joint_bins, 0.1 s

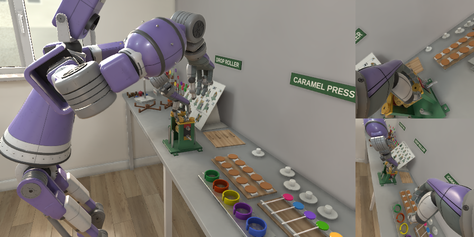R joints 142 85 -95 106 111 -79 -16, 420 -349 394, 0 0 -100, 77 64 0, 35, tips 15 22 124, 23 71 125, 6 72 125, -10 40 66. L joints 121 21 -115 108 53 -69 100, 507 2 175, 0 0 -100, -100 0 0, 19, tips 16 -30 124, 24 -63 125, 6 -63 125, -10 -40 61. Torso joints 472. Base. Camera 94 -1038 592, 33 88 -35, 94 -35 1

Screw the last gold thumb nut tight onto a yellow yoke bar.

128 128 128 128 128 128 128 91 128 128 128 128 128 128 128 128 128 128 128 128 133 135 121 125 138 161 84 9 128 128 128 128 128 128 128 128 128 128 128 128 128 128 128 128
